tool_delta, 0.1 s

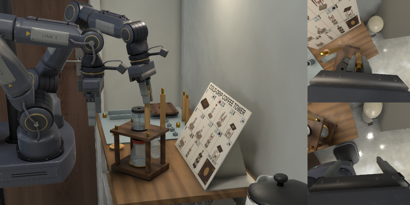R -178 419 1285, 0 100 0, -1 0 -100, 110. L -23 415 1446, 18 98 -9, -40 -1 -92, 18. Base. Camera 712, 0 28 96, 100 1 0

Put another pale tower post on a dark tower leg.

R500500500 L499500504500500500491 B500500500
